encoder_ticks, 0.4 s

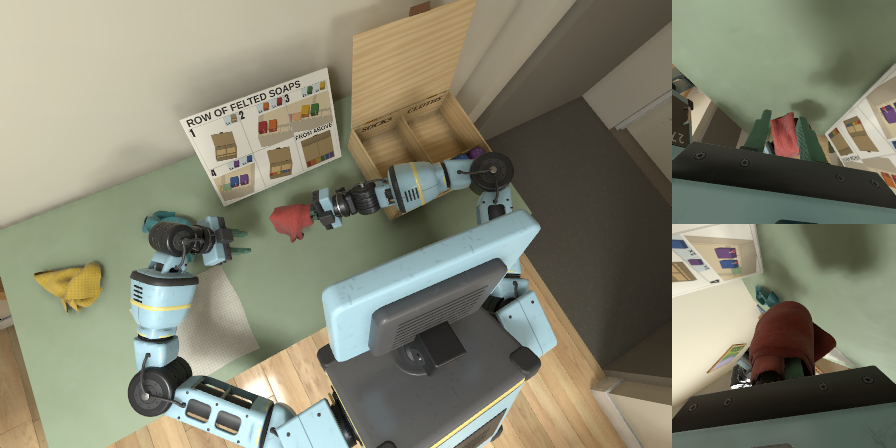R joints 137 30 -118 107 53 0 166, 545 50 943, 28 88 -39, -59 -16 -79, 4. L joints 111 48 -65 87 -64 90 -62, 543 205 959, -14 -60 -79, 97 -23 0, 36. Torso joints 338. Base. Camera 268 181 1868, 21 -23 -95, -49 -87 10
3609,2389,708,3265,2647,2046,3935,4,3316,2595,1307,3043,1321,3067,1347,36,338,0,0,2048

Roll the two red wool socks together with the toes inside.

3618,2391,706,3265,2650,2051,3935,5,3316,2594,1306,3044,1320,3066,1347,36,338,0,0,2048
